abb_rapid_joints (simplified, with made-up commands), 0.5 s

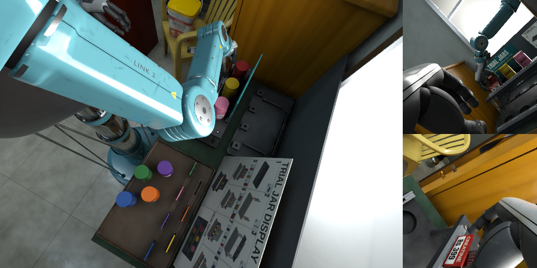R joints 29 26 -54 84 7 -54 22, 502 -182 1028, 14 -30 -94, 90 44 0, 42, tips 15 7 124, 15 85 126, 6 44 72. L joints -26 50 -33 111 2 19 18, 246 141 1080, 42 -52 -75, -48 57 -67, 22, tips 15 -28 125, 21 -65 125, 4 -65 126. Torso joints 609. Base. Camera 85 -481 1578, 27 24 -93, 79 -61 7
T_ROB_R: MoveAbsJ [29.0,26.3,-53.8,83.6,6.8,-54.1,22.2], v10, fine, tool0;
T_ROB_R: g_MoveTo 42.2;
T_ROB_R: Set_thumb [15.1,7.5,124.2];
T_ROB_R: Set_index [14.7,85.4,125.6];
T_ROB_R: Set_middle [6.2,44.0,71.9];
T_ROB_L: MoveAbsJ [-26.1,50.0,-33.1,111.0,2.0,19.3,18.2], v10, fine, tool0;
T_ROB_L: g_MoveTo 21.7;
T_ROB_L: Set_thumb [14.8,-28.2,124.7];
T_ROB_L: Set_index [20.9,-65.0,125.5];
T_ROB_L: Set_middle [4.0,-64.9,125.7];
Set_torso [608.9];
Set_base [0.0,0.0,0.0];

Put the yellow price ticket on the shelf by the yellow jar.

T_ROB_R: MoveAbsJ [26.6,31.1,-52.4,95.0,7.5,-60.3,22.9], v100, fine, tool0;
T_ROB_R: Set_thumb [15.0,7.3,124.2];
T_ROB_R: Set_index [14.8,85.6,125.6];
T_ROB_R: Set_middle [6.2,43.8,74.4];
T_ROB_L: MoveAbsJ [-26.2,50.0,-33.1,111.0,2.0,19.3,18.1], v10, fine, tool0;
T_ROB_L: Set_thumb [14.9,-28.6,124.7];
T_ROB_L: Set_index [20.8,-64.2,125.5];
